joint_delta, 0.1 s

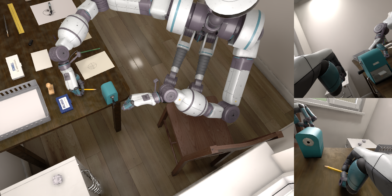R joints 4 79 27 92 116 -59 -27, 596 -609 -1, -13 35 -93, 94 33 0, 0, tips 24 44 133, 28 65 136, 9 54 83. L joints 79 11 -62 113 9 -46 41, 661 -320 86, 37 -58 -73, -52 52 -67, 0, tips 29 -54 100, 26 -60 154, 8 -54 93. Torso joints 272. Camera 1122 -162 1147, -47 -5 -88, -29 95 10

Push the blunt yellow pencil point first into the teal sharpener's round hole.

R482500529507498492509501t500504498i501495497m500500497 L501500501502501499500500t500499500i500501500m500500501 T499
